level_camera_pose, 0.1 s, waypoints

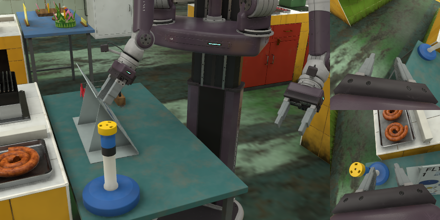R -187 461 1090, -53 78 -34, -43 10 90, 51. L 347 458 897, -49 65 -59, -77 -1 63, 56. Base. Camera 766, 0 42 91, 100 -1 0
R453615522447578466457510590051 L587614474451565441423499563056 B500500500

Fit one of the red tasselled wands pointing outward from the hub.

R441614548454588490493508599052 L587614474451564442423499564056 B501500501
